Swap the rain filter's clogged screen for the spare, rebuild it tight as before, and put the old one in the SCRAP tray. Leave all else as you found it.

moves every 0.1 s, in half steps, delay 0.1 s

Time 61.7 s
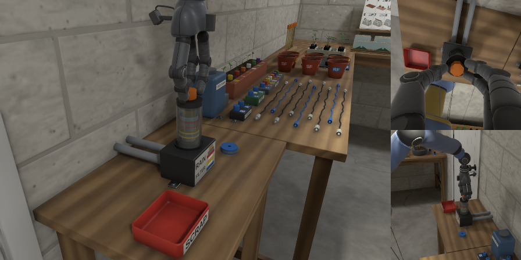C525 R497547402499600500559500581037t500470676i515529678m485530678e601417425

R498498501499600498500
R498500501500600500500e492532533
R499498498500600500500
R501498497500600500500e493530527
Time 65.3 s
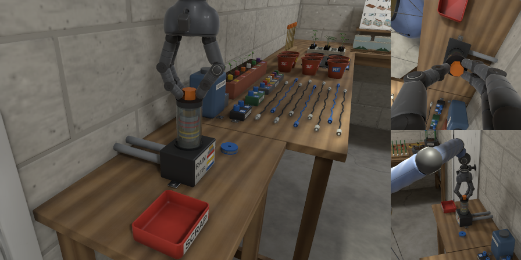C525 R498547402500600500400500507023t500477676i515521678m485522678e597441446

R499496498502404499500t500510497i500494498m500493498e505478485
R499496498500404500500
R499496498500404500500i500494498e506476483
R497496499502404499500
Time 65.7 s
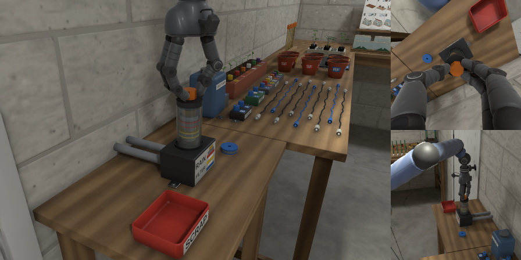C525 R498547403500600500421500439022t500477676i515521678m485522678e598436443

R496496498503402501500
R498496497501402502500e503476482
R498496497500402500500
R497496495502402499500
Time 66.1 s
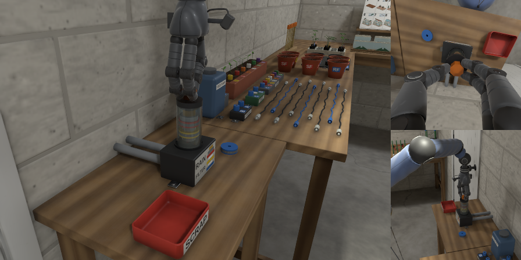C525 R498547403500600500482500402022t500477677i515521677m485521678e599430438

R497496495502402499500e501476474
R497496495501400502500
R497496495501398502500e504472472
R497496495500398500500
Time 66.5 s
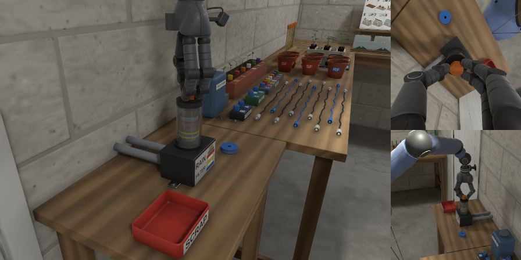C525 R497547403500600500554500416022t500477677i515521677m485521678e600424432

R498496492502398499500
R498496492502398499500e501474467
R498496492501398502500e502472464
R499496491501400502500e501474467
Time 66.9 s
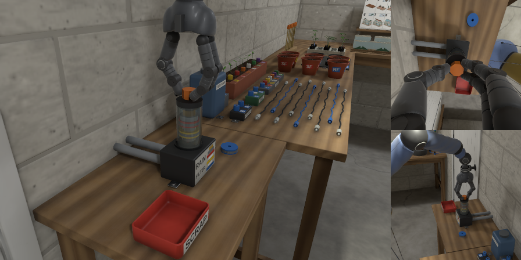C525 R497547403500600500597500477022t500477676i515521678m485522678e600417424

R500496493500400500500e498476466
R500496493502398499500
R502496492500398500500
R502496492500396500500e501476462
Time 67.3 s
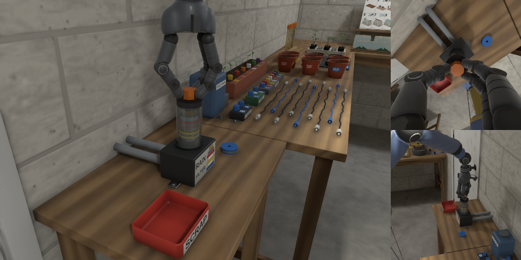C525 R497547402500600500586500550022t500478676i515522678m485522678e601411416

R503498493501394502500
R503496493503394501500
R503496493502396499500e494478455
R501496495500394500500
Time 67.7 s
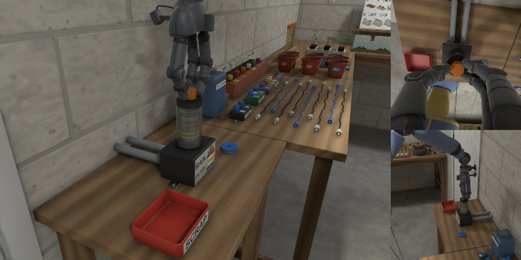C525 R497547402500600500525500597022t500478676i515522678m485522678e601406406

R502496496500394500500
R503496498500396500500e492482451
R502498496502398499500
R501496497502430499500
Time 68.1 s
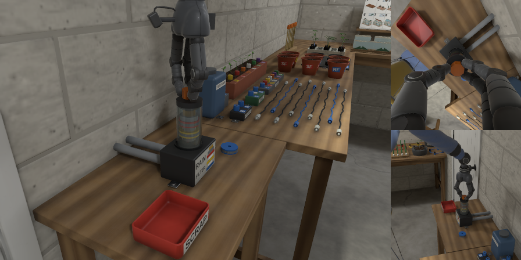C525 R498547402500600500443500582022t500478676i515522678m485523678e600401394

R501496497500472500500
hold
hold
hold
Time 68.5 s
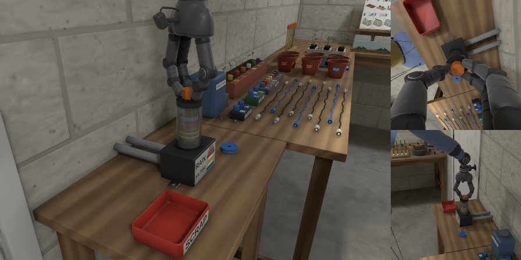C525 R498547402500600500439500579022t500478676i515522678m485523678e600400393

hold
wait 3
R498496497500510500500t500505498i500495499m500495499e501510525
R498496497500528500500t500501500i500499500m500499500e503514536
R499496498500560500500t500499500i500501500m500501500
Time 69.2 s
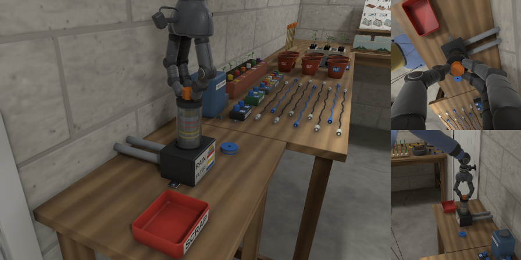C525 R498547402500600500447500585023t500477676i515522678m485523678e600402397

R498496497500588500500t500498500i500503500m500503500
R498496497498602501500t500497500i500504500m500504500
R498498497498606501500t500494500i500506500m500505500e499526552
R499500498500606500500t500494500
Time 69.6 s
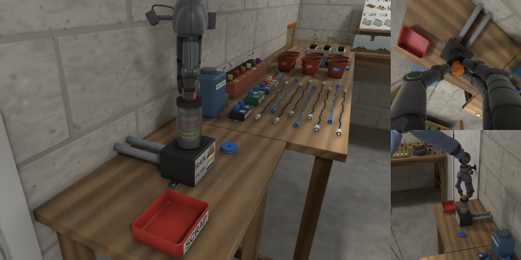C525 R497547402500600499516501599031t500474677i515526678m485527678e601406407

R500498496500606500500
R498498497500604500500
R499498498500604500500e492530542
R499498498500604500500
